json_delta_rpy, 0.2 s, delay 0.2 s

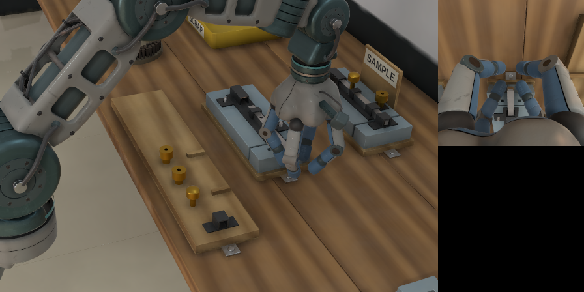R 643 99 41, 0 0 -100, -85 52 0, 30, tips 0 -25 157, 24 0 157, 0 25 157, -24 0 157. Base. Camera 335 -836 730, 15 81 -57, 99 -16 3

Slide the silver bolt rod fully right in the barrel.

{"arm": {"grip": 0.15, "thumb": {"thumb_x": 0.0, "thumb_y": 4.3, "thumb_z": 0.1}, "index": {"index_x": -4.1, "index_y": 0.0, "index_z": 0.0}, "middle": {"middle_x": 0.0, "middle_y": -4.2, "middle_z": 0.0}, "ring": {"ring_x": 4.4, "ring_y": 0.0, "ring_z": -0.1}}}
